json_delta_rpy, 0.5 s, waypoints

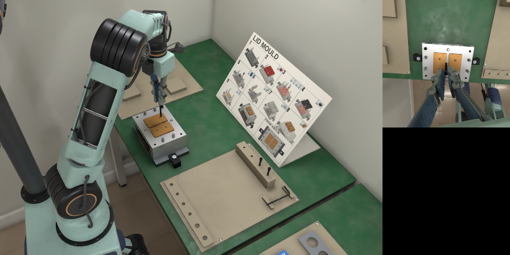R 336 348 201, 0 -1 -100, 48 -88 1, 9. Base. Camera 115 -566 1059, 23 64 -73, 94 -33 1

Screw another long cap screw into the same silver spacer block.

{"arm": {"position": {"x": -62.2, "y": 51.7, "z": -14.0}, "rotation": {"roll": 0.3, "pitch": 0.1, "yaw": 29.6}, "grip": 0.00}, "base": {"forward": 0.0, "left": -0.1, "turn_left": 0.0}}
